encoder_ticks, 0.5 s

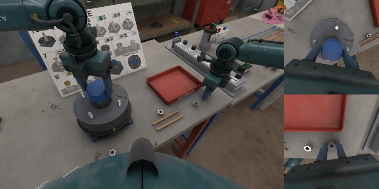R joints 91 49 -106 91 91 -76 -3, 495 -273 16, -1 0 -100, 71 -70 0, 27. L joints 109 41 -100 115 -76 86 58, 394 135 154, 0 -1 -100, -25 -97 1, 70. Torso joints 365. Base. Camera 108 0 451, 66 0 -75, 0 -100 0
3087,2608,845,3089,3078,1187,2009,27,3283,2512,913,3356,1181,3028,2709,70,365,0,0,2048

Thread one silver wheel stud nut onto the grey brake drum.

3096,2608,850,3096,3082,1176,2009,13,3292,2511,921,3352,1193,3038,2709,74,366,0,0,2048
